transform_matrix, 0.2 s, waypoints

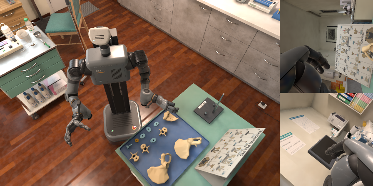R 572 -191 396, 81 56 17, 54 -83 17, 96, tips 17 -13 122, 29 106 123, 6 107 125, -18 107 121. L 396 413 217, 12 89 -43, -83 -15 -54, 50, tips 17 -14 124, 27 -80 125, 6 -80 125, -13 -40 67. Base. Camera 1037 110 1389, -57 6 -82, 15 99 -3
right matrix: -0.236 0.536 0.811 0.572 0.049 -0.827 0.561 -0.191 0.971 0.172 0.169 0.396; gripper: 0.096; thumb: 0.017 -0.013 0.122; index: 0.029 0.106 0.123; middle: 0.006 0.107 0.125; ring: -0.018 0.107 0.121
left matrix: 0.548 -0.828 0.117 0.396 -0.423 -0.154 0.893 0.413 -0.721 -0.539 -0.435 0.217; gripper: 0.050; thumb: 0.017 -0.014 0.124; index: 0.027 -0.080 0.125; middle: 0.006 -0.080 0.125; ring: -0.013 -0.040 0.067
base: 0.000 0.000 0.000

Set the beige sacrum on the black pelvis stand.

right matrix: -0.236 0.536 0.811 0.572 0.049 -0.827 0.561 -0.191 0.970 0.172 0.169 0.397
left matrix: 0.634 -0.769 0.088 0.388 -0.501 -0.321 0.803 0.396 -0.589 -0.553 -0.589 0.188
